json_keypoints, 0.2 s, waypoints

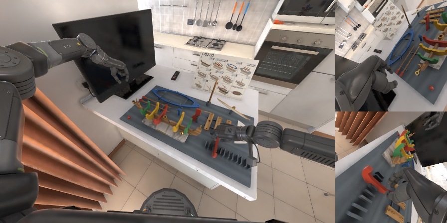R 373 -245 968, 28 -13 -95, 41 91 0, 16, tips 15 32 124, 24 62 126, 6 62 125, -10 40 66, -22 40 59. L 636 292 1133, 0 -1 -100, -60 80 -1, 13, tips 15 -27 124, 16 -67 126, 6 -43 74, -10 -40 66, -22 -39 60. Base. Head 3 47. Camera 72 4 1486, 68 3 -73, 5 -100 0
{"right": {"points": [339.4, -229.4, 1082.6, 365.5, -261.0, 968.4, 380.2, -228.7, 968.3], "thumb": [15.2, 31.6, 124.4], "index": [23.8, 62.1, 125.6], "middle": [6.5, 62.1, 125.3], "ring": [-9.8, 40.3, 66.2], "little": [-21.6, 39.7, 59.0]}, "left": {"points": [635.8, 293.2, 1253.5, 626.3, 305.3, 1133.4, 645.7, 279.1, 1133.6], "thumb": [15.1, -27.3, 124.5], "index": [15.6, -66.5, 125.6], "middle": [6.3, -43.3, 74.0], "ring": [-9.9, -40.4, 66.2], "little": [-21.5, -39.2, 59.9]}, "base": [0.0, 0.0, 0.000], "head": [0.050, 0.819]}

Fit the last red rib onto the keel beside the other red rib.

{"right": {"points": [346.2, -232.8, 1058.8, 372.4, -264.3, 944.7, 387.1, -232.1, 944.6], "thumb": [15.2, 31.5, 123.9], "index": [23.8, 62.7, 125.7], "middle": [6.4, 61.2, 125.3], "little": [-21.4, 39.7, 59.1]}, "left": {"points": [635.2, 292.7, 1253.9, 625.6, 304.7, 1133.8, 645.0, 278.5, 1134.1], "thumb": [15.0, -27.7, 124.3], "index": [15.5, -66.5, 125.6], "middle": [6.6, -43.5, 73.8], "ring": [-10.1, -40.6, 65.9], "little": [-21.4, -39.4, 59.9]}, "base": [0.4, 0.0, 0.000], "head": [0.048, 0.818]}
